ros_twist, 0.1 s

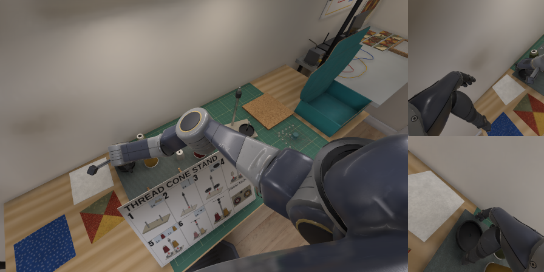R 572 158 33, 0 0 -100, 97 26 0, 96, tips 15 -9 124, 24 102 125, 6 103 125, -10 40 66, -22 39 59. L 443 381 370, 0 0 -100, -100 0 0, 96, tips 15 12 123, 21 -106 124, 4 -106 125, -13 -107 122, -28 -104 102. Base. Head -23 54. Camera 101 -25 736, 54 -23 -81, -39 -92 0

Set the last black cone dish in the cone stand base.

right_twist: {linear: {x: 0.001, y: 0.003, z: -0.024}, angular: {x: 0.00, y: 0.00, z: 0.00}}
right_gripper: {position: 0.085}
right_thumb: {thumb_x: 0.000, thumb_y: 0.000, thumb_z: 0.000}
right_index: {index_x: 0.000, index_y: 0.000, index_z: 0.000}
right_middle: {middle_x: 0.000, middle_y: 0.000, middle_z: 0.000}
right_ring: {ring_x: 0.000, ring_y: 0.000, ring_z: 0.000}
right_little: {little_x: 0.000, little_y: 0.000, little_z: 0.000}
left_twist: {linear: {x: 0.000, y: 0.000, z: 0.000}, angular: {x: 0.00, y: 0.00, z: 0.00}}
left_gripper: {position: 0.096}
left_thumb: {thumb_x: 0.000, thumb_y: 0.000, thumb_z: 0.000}
left_index: {index_x: 0.000, index_y: 0.000, index_z: 0.000}
left_middle: {middle_x: 0.000, middle_y: 0.000, middle_z: 0.000}
left_ring: {ring_x: 0.000, ring_y: 0.000, ring_z: 0.000}
left_little: {little_x: 0.000, little_y: 0.000, little_z: 0.000}
cmd_vel: {linear: {x: 0.000, y: 0.000}, angular: {z: 0.00}}
head: {pan: 0.00, tilt: 0.00}
